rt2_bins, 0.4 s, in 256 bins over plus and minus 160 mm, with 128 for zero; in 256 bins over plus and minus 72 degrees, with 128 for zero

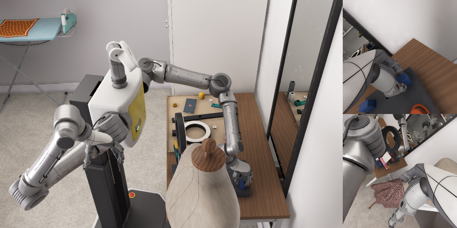R 130 -428 570, -3 -22 -97, 76 63 -17, 104, tips 9 -10 133, 25 112 135, 7 113 135, -11 113 131. L 637 -29 73, 0 1 -100, -99 -14 0, 16, tips 16 -34 134, 26 -67 135, 7 -66 135, -11 -46 60. Base. Camera 588 -1190 1515, -19 73 -65, 98 22 -4

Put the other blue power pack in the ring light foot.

0 128 128 128 128 128 128 0 128 128 128 128 128 128 128 128 128 128 128 128 128 128 125 128 128 128 251 128 128 128 128 128 128 128 128 128 128 128 128 128 128 128
